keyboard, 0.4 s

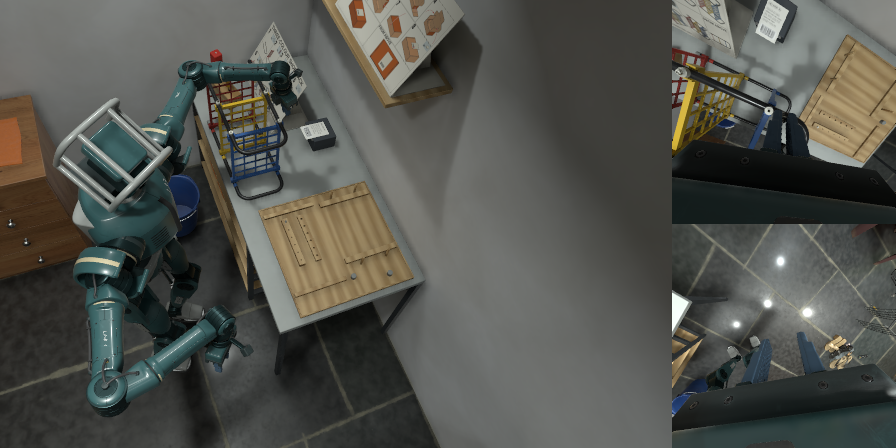R -122 1488 376, -1 96 -27, -28 -26 -93, 36. L 16 1440 1303, 15 98 9, 61 -2 -79, 8. Base. Camera 1854, 12 86 50, 99 -14 0

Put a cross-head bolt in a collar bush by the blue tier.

L> a17 f16 w9 e1 j1 x8
